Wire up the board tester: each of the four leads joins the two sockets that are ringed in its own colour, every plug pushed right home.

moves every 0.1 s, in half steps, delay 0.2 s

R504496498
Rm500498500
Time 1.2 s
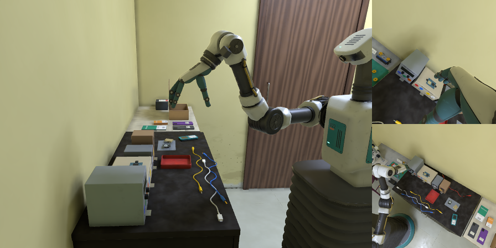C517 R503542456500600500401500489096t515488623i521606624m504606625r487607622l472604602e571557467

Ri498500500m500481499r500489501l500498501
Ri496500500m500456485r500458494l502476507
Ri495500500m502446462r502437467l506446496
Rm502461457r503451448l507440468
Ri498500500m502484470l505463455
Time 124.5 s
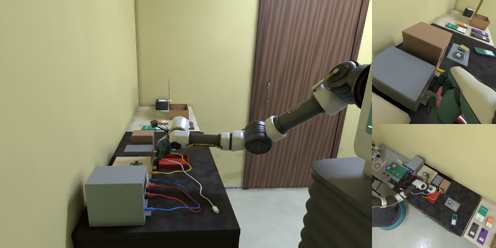C517 R468620515463592488485507599004t518533606i519558608m507545565r490542558l478541553e566574465

Rt499504501i500497502m499499509r500498508l501498507
hold
Rt499503501i500498501r500499506l500499505
Rt500499501i499503500m500500502
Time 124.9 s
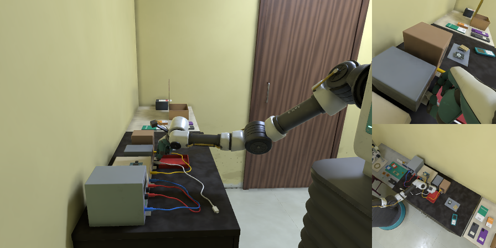C517 R467620514463592488485507599000t518536605i519553607m507544568r490541560l479540554e565574465

R507492498t500488500i498515499
R513488499t500488500
R523482499i499510500
R532478501
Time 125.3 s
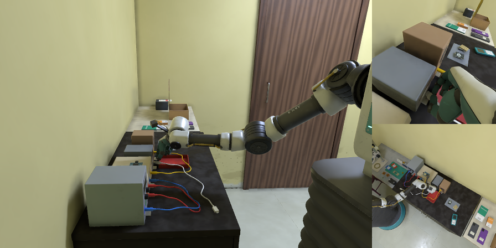C517 R468620514463592488485507599001t517535607i518557608m506543574r490540566l479539560e566574465

R534474501
R536474499
R526478499
R514488498
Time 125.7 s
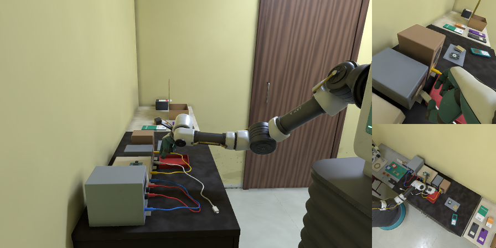C517 R472617515462592488485506599014t517526606i517567608m506543574r490540566l479539560e572577470

hold
hold
hold
R501498498502508501500
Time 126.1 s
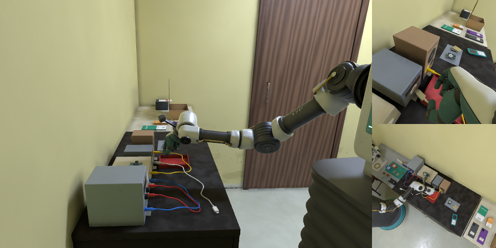C517 R476615515462592488485507599014t517526606i517567608m506543574r490540566l479539560e576577473

R500500497502516504500
R496504495504528508500
R492508494506538509500
R486516492508544509500
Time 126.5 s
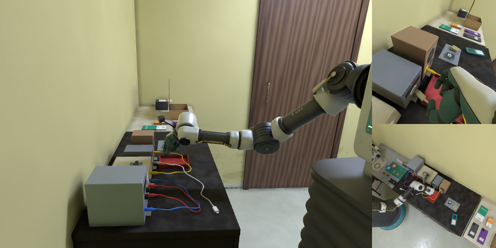C517 R475615515461592490489506599014t517526606i517567608m506543574r490540566l479539560e575577471

R480522493508544509500
R480530493507532508500
R482532494505516504500
R491530496
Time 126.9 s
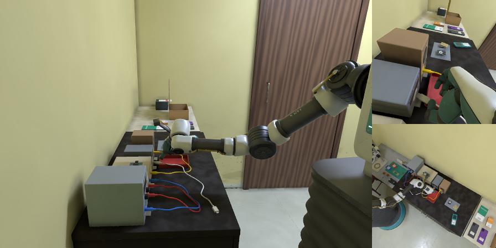C517 R473618515456590504513502599014t517526606i517567608m506543574r490540566l479539560e567578461

R495526496
R501518498
R501510498
R502502497
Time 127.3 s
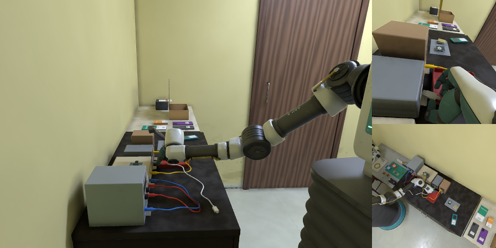C517 R469624514455589511523500597014t517526606i517567608m506543574r490540566l479539560e561575456

hold
hold
hold
Rt500505500i500495500
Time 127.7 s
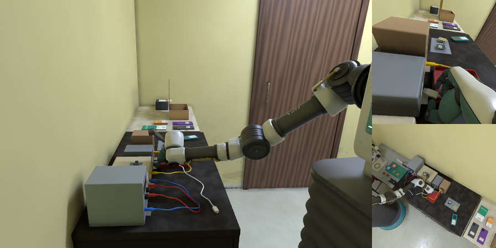C517 R469627514455588511523500597014t517526606i517567608m506543574r490540566l479539560e560575455

hold
Ri500495500
Rt500502500i500495500
Rt500497500i501495500
Ri501495500
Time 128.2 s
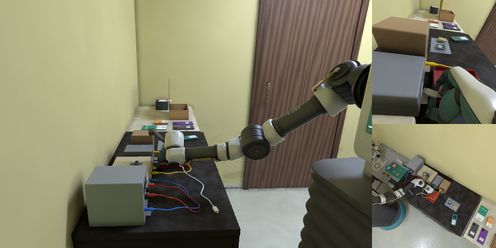C517 R469627514455588511523500597008t517530607i518563608m506543574r490540566l479539560e560575455

Ri501495500
Ri500495501
Rt500501500i499500500
Rt500504499i500499499m500500499r500500499l500500499
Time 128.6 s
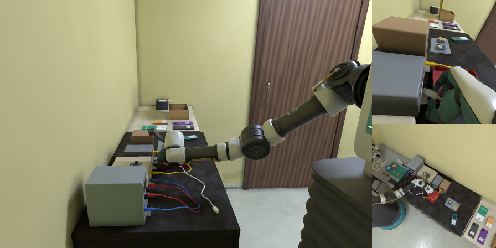C517 R469627514455588511523500597007t517528607i519558608m506543574r490540566l479539560e560575455

Rt501507498i501496497m500500497r500500497l501500497
Rt500507497i501494496
Rt500505497m500500497r500500497l501501497
Rm500500497r500500497l501501497
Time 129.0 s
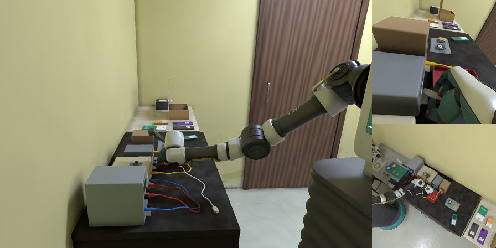C517 R469627514455588511523500597005t518530607i519557608m506543573r490540565l479539558e560575455

Rm500500497r500500497
Rt500502498m500500497r500500497l500500498
hold
Rm500500497r500501497l500500498
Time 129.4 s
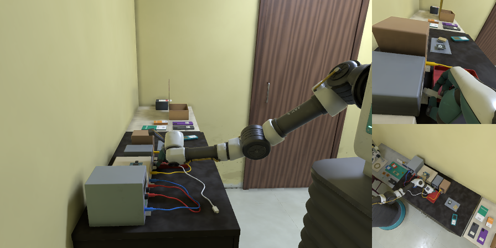C517 R469627514455588511523500597003t518532606i518558608m506543569r490540561l479540555e560575455

hold
Rm500500497l500501498
R506494499m500501498r499501498
R508492499500496500500
R512490501500492500500
R516486502498486499500m500501499r500502499l500501500
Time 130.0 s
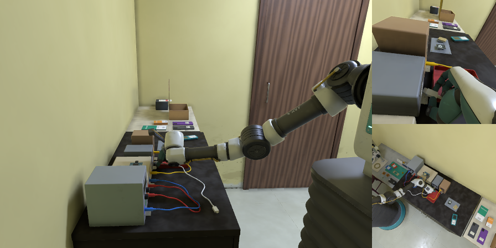C517 R469627514455588511523500597003t518532606i518557608m506544564r490541557l479541551e561575455

R516480502500480497500
R512478501501474496500
R504478501501474496500
R500482500500476497500
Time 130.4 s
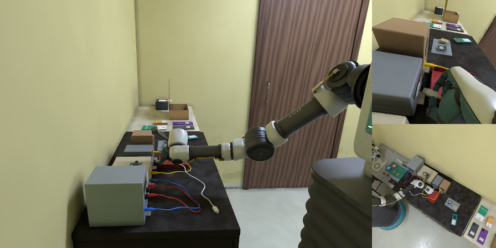C517 R471625515455589507515500599004t518532606i518557608m506545563r490543556l478542551e566578459

R498484499500482497500
R500488500500486497500
hold
R501494498500496500500
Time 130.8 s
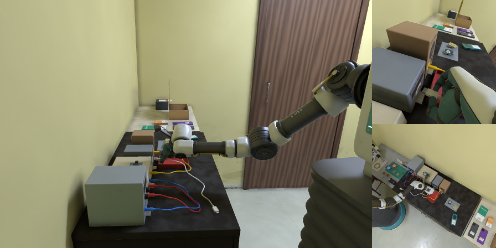C517 R472622515457590500499500600004t518532606i518557608m506545563r490543556l478542551e570579464

hold
hold
hold
R498500499501492508500
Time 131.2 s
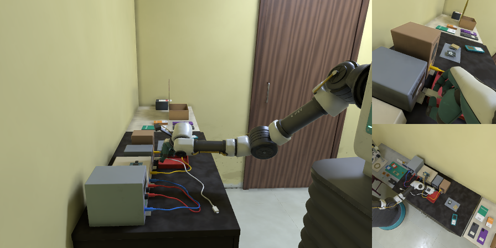C517 R471622515457590498495500600004t518532606i518557608m506545563r490543556l478542551e570579464

R494502501502484514500
R494500501503486512500t499502499i502492496
R496496499
R495496496
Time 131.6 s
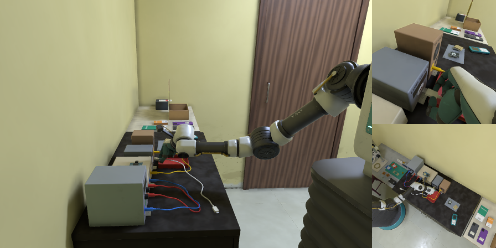C517 R470623515453588496489499599004t518532606i518557608m506545563r490543556l478542551e573580466

R494496495
R494496498
R497496498
R498496499
